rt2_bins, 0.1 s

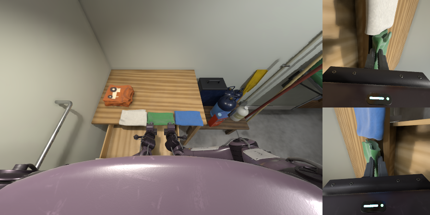R 444 -65 481, 83 -1 -56, -56 0 -83, 8. L 445 73 481, 83 -1 -56, 56 0 83, 7. Base. Head 0 58. Camera 123 0 1235, 53 0 -85, 0 -100 0

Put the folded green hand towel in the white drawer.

0 124 128 133 128 130 128 255 125 128 133 128 129 128 255 128 128 128 128 128
